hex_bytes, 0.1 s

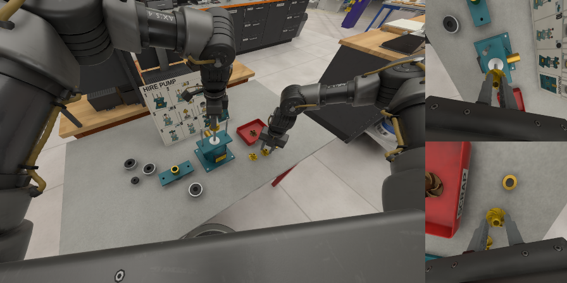R 265 578 393, 0 100 0, 87 0 -50, 31. L 3 382 380, -1 100 0, -1 0 100, 14. Base. Head -6 53. Camera 606, 0 79 61, 100 0 0

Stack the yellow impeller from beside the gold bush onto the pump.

80A7FF80B800800800B837FC7FD81D800800800EFA800800800800800
